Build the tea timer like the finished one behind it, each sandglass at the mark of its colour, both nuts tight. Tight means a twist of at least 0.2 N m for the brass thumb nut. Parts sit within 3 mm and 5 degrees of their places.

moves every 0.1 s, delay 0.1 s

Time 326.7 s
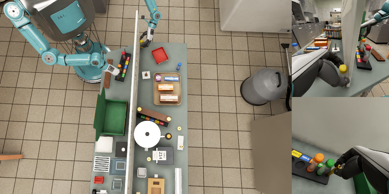C576 R444849380507600500588494452004t516535624i525553626m506555625e347796391 L490854449438576482472500596043t515482625i524424626m507425625e480767515

Rt500499500i500501500m500501500 L500501500t500494500i500506500m500505500
Rt500498500m501501500 Lt500495500i500507500m500505500
Rt500498500i500502500m500502500 Lt500495500i500507500m500505500
Rt500498500i500502500m500503500 Lt500495500i500507500m500505500
Rt500495500i500507499m500507500 Lt500495500i500507500m500505500
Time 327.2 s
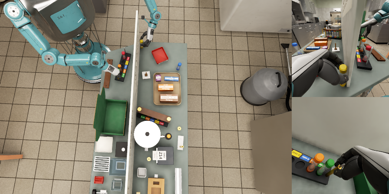C576 R444849380507600500588494452008t515533624i525555626m507556625e347796391 L490854449438576482471500596028t515475625i524433626m506431625e480768515

Rt500492500i499513499m500510500 Lt500495500i500507500m500505500
Rt500494500i499510500 Lt500500499i500503500m500505500
Rt500497500m500505501 Li500501499m500505500
Lt500494498i499505498m500501499
Lt501488497i499507498m500502498
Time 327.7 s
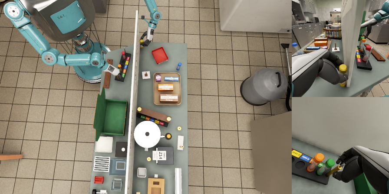C576 R444849380507600500588494452026t515526624i524567626m506567625e347796391 L490854449438576482472500596020t515473624i524439626m506438626e480768515

Lt501484497i499508498m500503498
Lm500504498
Lm500505498
R500498500 L501499500
R500493500 L502496500i498508497
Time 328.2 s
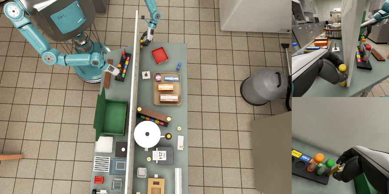C576 R444849380507600500588494452026t515526624i524567626m507567626e347796391 L490854449438576482471500596017t515471624i525440626m507437625e480768515

R499484499501501499500e498494493 L503491501t502486496
R498474499502503498500e496493490 L504485504500499500500m499506498
R494467499504506497500e491495489 L505479511500497500500i498508498
R486464497505509495500e482500488 L505475520500495500500
R474467493506511493500e470504487 L501472530500493500500
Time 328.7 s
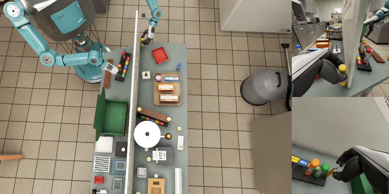C576 R443839380510599503585493448026t515526624i524567626m507567626e345794388 L492849451439576481470500595017t515471624i524440626m506437625e481763519

R461476491507513492500e458509488 L494472537500491500500e487479557
R451484489508514492500 L482473537500489500500e478482565
R446488488508513492500 L471474532500489500500
R444490487508513492500 L462475520499489500500
R443491487508514492500 L455477508499489500500
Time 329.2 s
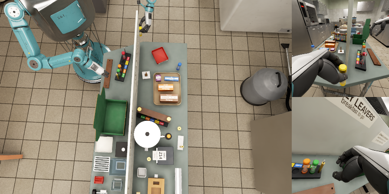C576 R424827375525596511570489430026t515526624i524567626m507567626e322798382 L486835468443577471454500589017t515471624i524440626m506437625e473753548

R449492488507513493500 L457481497500491501500
R459493490506510494500 L466485490500493501500
R467495492505508495500 L475489486500494501500
R470496493504507496500e466492502 L478491486500494501500
R476496495503505497500e473491501 L483492488500496500500
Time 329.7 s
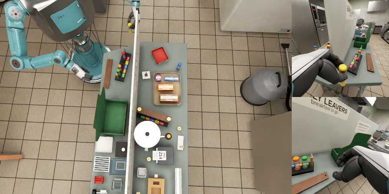C576 R400822370540590515553490416026t515526624i524567626m507567626e296798384 L468826466449577462440500580017t515471624i524440626m506437625e464748561

R483497496502504497500 L488494489499497500500
R488498497502503498500 L492496489499497501500
R488499497502503498500 L493497489
R487499497502503499500 L492497489500498500500
R487498497502503498500 L492497490500497500500
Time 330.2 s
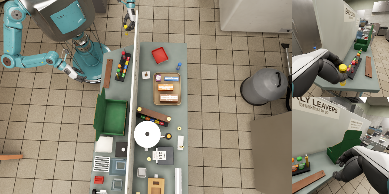C576 R391821368546588516546492412026t515526624i524567626m507567626e285795385 L462823461451576458435500576017t515471624i524440626m506437625e468743556

R488498497502503498500 L493498491500497500500
R488498497501503498500 L493497490500498500500
R486498497502503498500 L492497489500498500500
R477496495503506497500 L490496480500495500500
R467494493505508495500 L487495470499493500500
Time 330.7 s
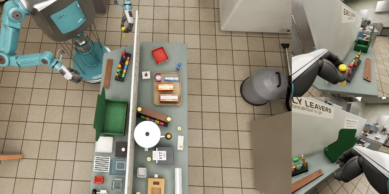C576 R384819366550585516541493409026t515526624i524567626m507567626e277792387 L458821455453576456432500573017t515471624i524440626m506437625e471742551

R461493491505510494500 L485496465500491500500
R459493491505510494500e458456508 L486497459500490499500
R461494492505509494500 L487500452501490500500
R471495494504507496500 L493504448500490500500
R483497496503504497500 L499509449500490500500
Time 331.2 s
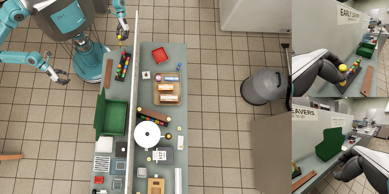C576 R365816362560579513525498403026t515526624i524567626m507567626e258773391 L451820436460576449421500562017t515471624i524440626m506437625e467777547

R492499498 L505517458500489500500
L506526468500489500500
L505537481500489500500
L503543491500489500500e475525491
L501542498500491499500e477519498
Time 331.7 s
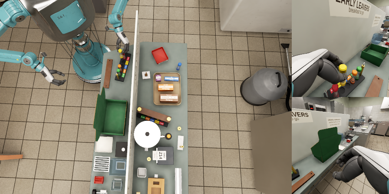C576 R361815361563576513521500402026t515526624i524567626m507567626e254765391 L453831416470577443411499546017t515471624i524440626m506437625e457803527

L500536501500494499500e481514500
L500525501500496500500
L500514501
Lt503486496i498509497
hold
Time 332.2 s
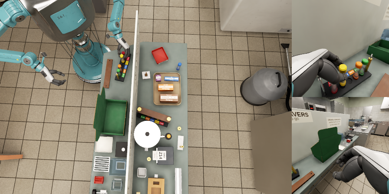C576 R361815361563577513521500402026t515526624i524567626m507567626e254765391 L453847415476577440407499537017t515471624i524440626m506437625e448809526

hold
hold
hold
L501502499
L501504499501500499500
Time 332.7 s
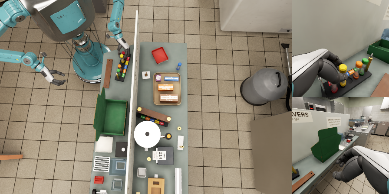C576 R361815361563577513521500402026t515526624i524567626m507567626e254765391 L453847415476577440407500537017t516471625i524440626m506438625e448809526

L501507499502500499500
L501508499502500499500
L500508499
L500508499
L499506500
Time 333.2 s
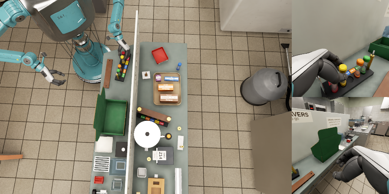C576 R361815361563577513521500402026t515526624i524567626m507567626e254765391 L454851415477578442407500537017t516471625i524440626m506438625e447810525

L500504500
hold
hold
Lt500486496
hold
hold
